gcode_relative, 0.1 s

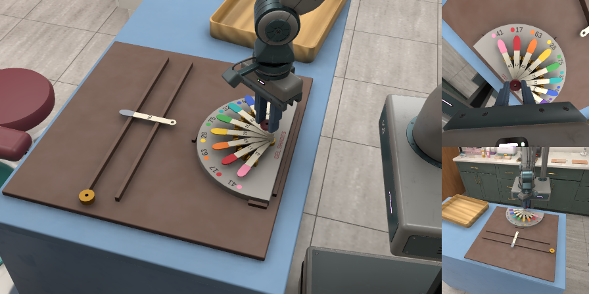R 409 28 977, -1 0 -100, 76 -65 -1, 23. Camera 401 770 1657, 9 -69 -71, -99 -14 2

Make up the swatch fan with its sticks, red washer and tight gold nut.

G91 G1 X0.0 Y0.0 Z0.0 A0.0 B0.0 C0.0 S0.0
